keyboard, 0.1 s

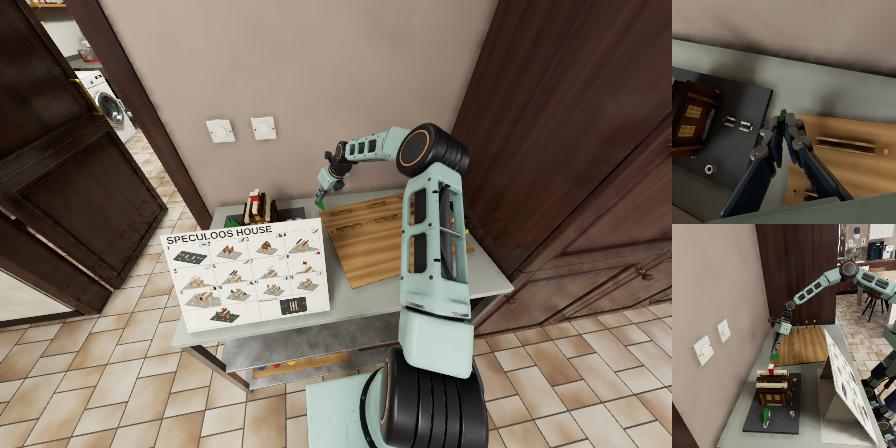R -66 574 753, -38 86 34, 76 8 64, 6. Base. Camera 694, 0 70 72, 100 0 0

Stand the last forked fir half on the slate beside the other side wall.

> a3 f1 s2 q2 x6
